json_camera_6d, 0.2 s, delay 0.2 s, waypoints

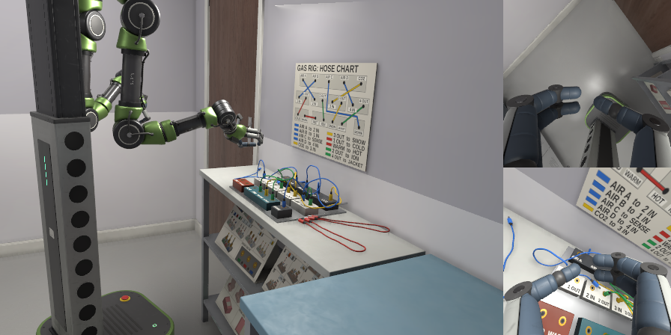R 28 -98 1604, 79 36 50, 61 -33 -72, 16, tips 0 -17 129, 12 16 130, -12 16 131. L -570 -221 1947, -19 83 53, 92 33 -19, 16, tips 0 17 130, 12 -16 131, -12 -16 130. Base. Camera 1334, 3 -97 -24
{"right": {"position": [0.028, -0.098, 1.604], "rotation": [0.089, -0.872, 0.481, 0.613, -0.333, -0.717], "gripper": 0.016, "thumb": [0.000, -0.017, 0.129], "index": [0.012, 0.016, 0.130], "middle": [-0.012, 0.016, 0.131]}, "left": {"position": [-0.570, -0.221, 1.947], "rotation": [0.332, -0.451, 0.828, 0.925, 0.329, -0.191], "gripper": 0.016, "thumb": [0.000, 0.017, 0.130], "index": [0.012, -0.016, 0.131], "middle": [-0.012, -0.016, 0.130]}, "base": [0.000, 0.000, 0.000]}

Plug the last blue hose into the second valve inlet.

{"right": {"position": [0.007, -0.125, 1.648], "rotation": [-0.321, -0.667, 0.672, 0.591, -0.696, -0.408], "gripper": 0.015, "thumb": [0.000, -0.017, 0.129], "index": [0.012, 0.016, 0.130], "middle": [-0.012, 0.015, 0.130]}, "left": {"position": [-0.570, -0.221, 1.947], "rotation": [0.332, -0.449, 0.829, 0.926, 0.323, -0.195], "gripper": 0.016, "thumb": [0.000, 0.018, 0.130], "index": [0.012, -0.016, 0.131], "middle": [-0.012, -0.015, 0.131]}, "base": [0.000, 0.000, 0.000]}
